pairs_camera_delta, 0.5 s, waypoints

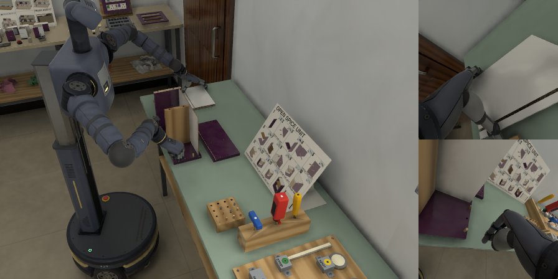R -150 92 1737, 0 79 61, 100 0 1, 0, tips 9 57 114, 21 31 113, 6 45 66, -10 42 59, -21 41 54. L -94 -284 2308, -1 78 62, -94 21 -28, 96, tips 15 38 105, 21 -129 108, 5 -129 110, -12 -129 107, -29 -118 91. Base. Camera 2086, 1 -78 -63

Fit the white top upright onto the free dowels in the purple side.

R: position x=+0 y=+0 z=+0 grip=+1 thumb thumb_x=+3 thumb_y=-8 thumb_z=+3 index index_x=+1 index_y=+15 index_z=+10 middle middle_x=+0 middle_y=+4 middle_z=-3 ring ring_x=+0 ring_y=+2 ring_z=-4 little little_x=+0 little_y=+2 little_z=-3 | L: position x=+0 y=-33 z=-26 rotation rx=+0.1 ry=+0.1 rz=-0.2 thumb thumb_x=+0 thumb_y=-1 thumb_z=+0 index index_x=+0 index_y=-1 index_z=-1 middle middle_x=+0 middle_y=-2 middle_z=-2 ring ring_x=+0 ring_y=-2 ring_z=-2 little little_x=-2 little_y=-7 little_z=-8 | base forward=+0 left=+0 turn_left=+0.0
